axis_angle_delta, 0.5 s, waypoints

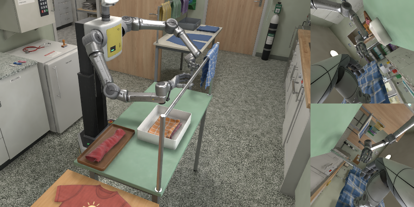R 784 -134 1054, 91 42 3, -42 90 6, 59, tips 12 13 134, 25 88 136, 6 88 135, -12 89 131. L 783 125 1057, 90 -43 7, 43 89 -16, 60, tips 12 -13 134, 25 -89 135, 7 -89 135, -12 -89 131. Base. Camera 1165 -1733 1847, -31 80 -51, 92 39 4

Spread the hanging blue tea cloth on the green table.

right position: 6.3 0.5 -0.1; rotation: 0.04 0.02 1.00 0.6; gripper: 5.9; thumb: 0.0 0.0 0.0; index: 0.0 0.0 0.0; ring: 0.0 0.0 0.0
left position: 6.2 -0.6 -0.2; rotation: 0.05 -0.34 -0.94 0.6; gripper: 6.0; thumb: 0.0 0.0 0.0; index: 0.0 0.0 0.0; middle: 0.0 0.1 0.0; ring: 0.0 0.0 0.0
base: 0.0 0.0 0.0
